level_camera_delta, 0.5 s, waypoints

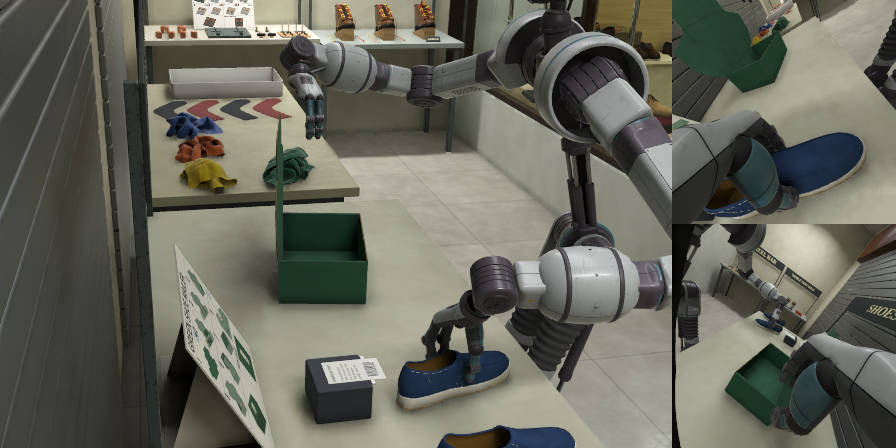R -50 633 2247, 4 97 -22, 19 -22 -96, 43, tips 21 26 153, 30 90 154, 5 89 155. L 269 893 1439, 5 100 -7, 57 -9 -82, 56, tips 21 -21 153, 29 -96 154, 5 -98 154. Base. Camera 945, 1 38 93, 100 -3 0

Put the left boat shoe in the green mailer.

R500500500t500500500i500500501m500500500 L500481500500500500485t503469493i500521496m500509498
